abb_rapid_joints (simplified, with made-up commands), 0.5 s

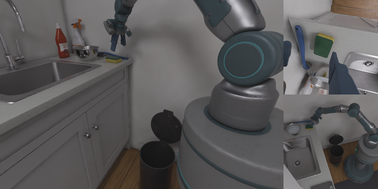R joints 8 41 73 9 42 -31, 796 -90 1014, 41 6 -91, -28 96 -7, 89. Torso joints 159. Camera -36 451 1163, 65 -62 -43, -69 -73 1
MoveAbsJ [7.9,40.8,73.4,9.0,41.6,-30.8], v10, fine, tool0;
g_MoveTo 89.0;
Set_torso [159.4];

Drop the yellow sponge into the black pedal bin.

MoveAbsJ [7.8,42.1,72.1,10.0,41.5,-31.3], v20, fine, tool0;
g_MoveTo 80.0;
